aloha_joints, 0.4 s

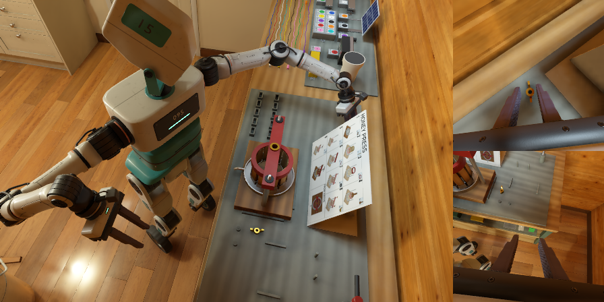R joints 133 92 -92 121 -69 95 3, 369 -354 323, 42 27 -87, 55 -84 0, 44. L joints 96 66 -119 48 -58 47 -28, 583 643 71, 50 1 -87, 1 -100 0, 34. Torso joints 399. Base. Camera 765 -428 1178, -39 43 -81, 74 67 0
[1.682, 1.157, -2.080, 0.837, -1.014, 0.827, -0.488, 0.27, 2.318, 1.611, -1.599, 2.117, -1.202, 1.664, 0.044, 0.35, 0.399, 0.000, 0.000, 0.000]

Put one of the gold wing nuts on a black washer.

[1.661, 1.153, -2.075, 0.832, -1.003, 0.810, -0.496, 0.27, 2.318, 1.610, -1.599, 2.117, -1.202, 1.664, 0.044, 0.35, 0.399, 0.000, 0.000, 0.000]
